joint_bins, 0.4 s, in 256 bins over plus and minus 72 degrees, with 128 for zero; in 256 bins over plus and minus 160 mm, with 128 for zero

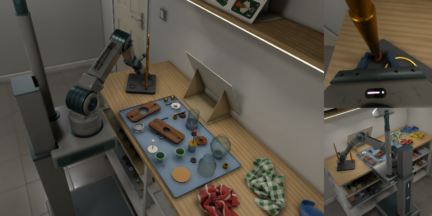R joints -34 61 16 82 -96 32 -68, 637 438 38, 67 11 -74, 17 -99 0, 50. Torso joints 602. Base. Camera -140 -964 1024, 43 65 -63, 86 -51 7

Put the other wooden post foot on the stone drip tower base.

127 118 129 140 128 130 133 116 128 128 128 128
